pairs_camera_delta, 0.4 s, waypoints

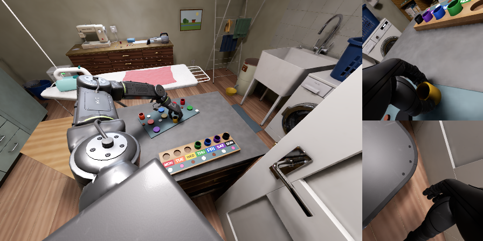R 168 894 543, -31 88 37, 67 -8 74, 81, tips 13 -10 103, 18 89 104, 3 90 105, -11 90 102, -24 88 86. L -36 -14 759, 0 68 73, -99 -8 8, 28, tips 13 -19 104, 20 -59 105, 5 -60 105, -9 -34 54, -18 -33 49. Base. Head 48 47. Camera 1363, 0 -68 -73

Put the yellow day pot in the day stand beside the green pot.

R: position x=+0 y=+0 z=+0 thumb thumb_x=+0 thumb_y=+0 thumb_z=+0 index index_x=+0 index_y=+0 index_z=+0 ring ring_x=+0 ring_y=+0 ring_z=+0 | L: position x=+3 y=-10 z=-23 rotation rx=-0.1 ry=+2.0 rz=+2.4 grip=-16 thumb thumb_x=+1 thumb_y=-18 thumb_z=-5 index index_x=-1 index_y=+10 index_z=-2 middle middle_x=+0 middle_y=+10 middle_z=-3 ring ring_x=+0 ring_y=+0 ring_z=-3 little little_x=+1 little_y=+0 little_z=-3 | base forward=+0 left=+0 turn_left=+0.0
